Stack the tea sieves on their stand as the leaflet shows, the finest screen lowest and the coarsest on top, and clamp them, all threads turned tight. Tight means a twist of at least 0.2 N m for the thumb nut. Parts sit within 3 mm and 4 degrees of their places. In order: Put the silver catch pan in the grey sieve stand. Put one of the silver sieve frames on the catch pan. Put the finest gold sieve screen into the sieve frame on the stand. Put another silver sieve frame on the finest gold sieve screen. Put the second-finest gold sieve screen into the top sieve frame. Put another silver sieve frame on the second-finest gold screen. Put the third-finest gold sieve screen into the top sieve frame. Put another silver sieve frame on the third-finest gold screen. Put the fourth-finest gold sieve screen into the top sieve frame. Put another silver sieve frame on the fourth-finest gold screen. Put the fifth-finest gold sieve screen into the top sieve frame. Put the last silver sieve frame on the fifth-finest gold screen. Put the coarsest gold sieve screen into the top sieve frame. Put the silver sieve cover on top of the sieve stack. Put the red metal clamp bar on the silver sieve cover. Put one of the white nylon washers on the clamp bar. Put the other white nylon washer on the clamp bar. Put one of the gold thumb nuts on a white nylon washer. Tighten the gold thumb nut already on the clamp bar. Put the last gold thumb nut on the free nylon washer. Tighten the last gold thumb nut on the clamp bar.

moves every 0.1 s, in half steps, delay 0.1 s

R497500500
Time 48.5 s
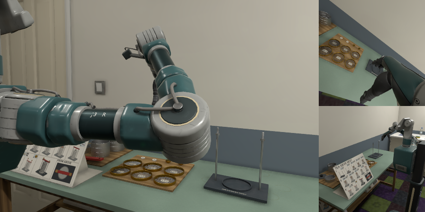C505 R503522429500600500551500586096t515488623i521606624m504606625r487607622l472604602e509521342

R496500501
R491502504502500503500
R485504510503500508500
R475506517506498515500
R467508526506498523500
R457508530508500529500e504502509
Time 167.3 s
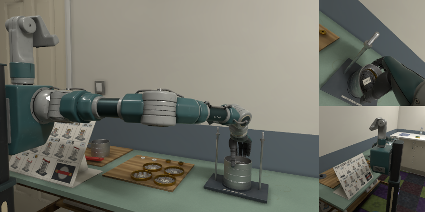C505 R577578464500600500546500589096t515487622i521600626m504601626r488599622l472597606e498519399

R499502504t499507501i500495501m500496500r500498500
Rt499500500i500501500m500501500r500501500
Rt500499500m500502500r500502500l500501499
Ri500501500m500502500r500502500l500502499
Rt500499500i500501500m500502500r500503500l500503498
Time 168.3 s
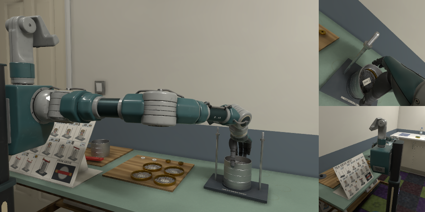C505 R577578465500600500546500589096t515482620i521608623m504610624r487610620l471606601e499519400

Rl500501499
R498496501t500499499i500505497m500502498r500503498l500503498
R497482499i500505497
R497462499i500505497m500502499
R497436499i500504497
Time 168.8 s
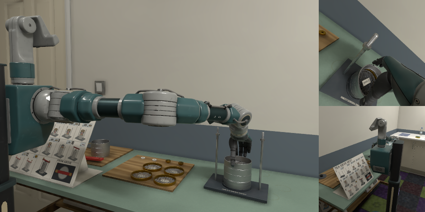C505 R577576464500600500547500589096t515482620i521608623m504612622r487613618l472610598e498519399

R499416498t500501501i500503498m500499501r501498501l500498501
R497400499i501505497
R490398501501502502500
R465414516501508502500
R440440529500514500500e488496472
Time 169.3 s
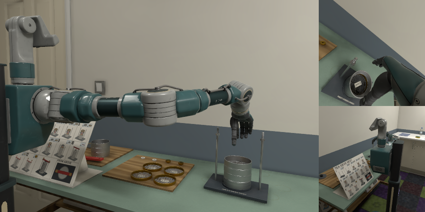C505 R577554464500600500547500588096t515483620i521608623m504611623r488611619l472608599e498518400

R421480540500518500500i500504498e483496462
R411516548501520502500
R409542550501520502500
R409546550501518502500
R411548550501518502500
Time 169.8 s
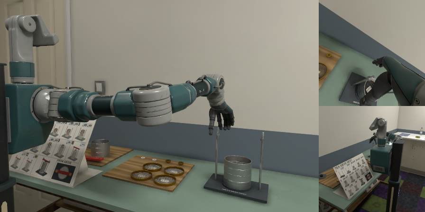C505 R558551475500600500561500579096t515483621i521608623m504611623r488611619l472608599e494515390

R411548550501520502500
R411548548501520502500e504502507
R413550547501520502500
R417556548501518502500
R420566544500516500500
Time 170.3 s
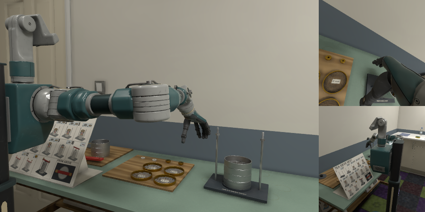C505 R535563487500600501574499567096t515483621i521608623m504611623r488611619l472608599e494514390

R430576537500516500500
R443586530501514502500
R461592522499510503500
R474590515
R486574507500502500500
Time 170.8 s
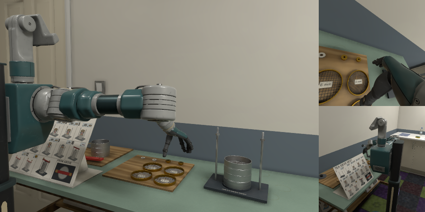C505 R519584496500600500582500557096t515483621i521608623m504611623r488611619l472608599e499516400

R492552501
R497526499
R498508501
hold
hold
